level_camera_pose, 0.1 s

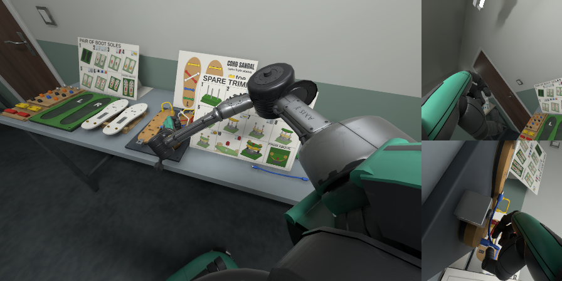R -96 405 484, 60 41 69, -76 -1 66, 9, tips 18 30 106, 18 64 108, 7 43 74, -10 40 64, -22 40 58. L -414 -129 164, -38 66 65, 33 76 -57, 15, tips 17 -25 107, 17 -68 108, 7 -43 75, -10 -40 66, -21 -39 60. Base. Head -30 38. Camera 457, 4 70 72, 100 -6 0
R476601371560541569424499566009t500500500i500500500m500500500r500500500l500500500 L396468291462566565533576443015t500500500i500500500m500500500r500500500l500500500 B500500500 E500500

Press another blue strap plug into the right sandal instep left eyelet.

R475599370560541569424499566014t499496500i499504500r500500502 Lr500500499
